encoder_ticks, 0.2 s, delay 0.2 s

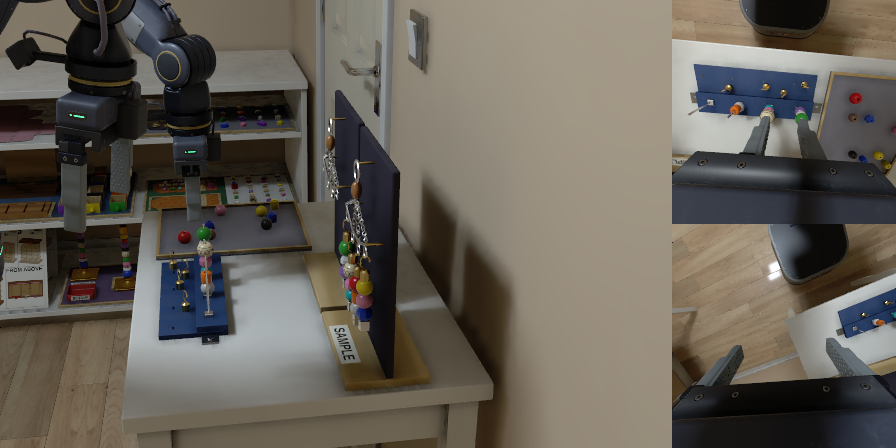R joints 1 7 -4 98 -19 80 18, 377 -312 268, -11 2 -99, 30 95 -2, 110. L joints -26 44 -3 92 -20 54 37, 472 33 119, 0 0 -100, 0 100 0, 36. Torso joints 515. Base. Camera 486 -1196 594, 15 91 -38, 99 -16 0
2060,2126,2002,3168,1828,2963,2253,110,1751,2547,2016,3098,1819,2661,2474,36,515,0,0,2048

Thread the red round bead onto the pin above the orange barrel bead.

2060,2126,2002,3168,1828,2963,2253,110,1855,2470,1989,3207,1796,2594,2375,36,515,0,0,2048
